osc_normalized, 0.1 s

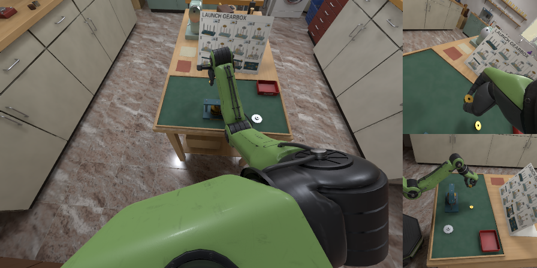R 645 -232 126, -1 0 -100, 97 -23 -1, 9, tips 15 31 124, 15 65 125, 6 45 63, -10 43 56. Base. Camera 111 -18 639, 43 -13 -89, -29 -96 0

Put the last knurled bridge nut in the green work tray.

[-0.001, -0.001, -0.167, 0.005, 0.008, 0.013, 1.00, 0.000, 0.000, 0.000, 0.000, 0.000, 0.000, 0.000, 0.000, 0.000, 0.000, 0.000, 0.000, 0.000, 0.000, 0.000]
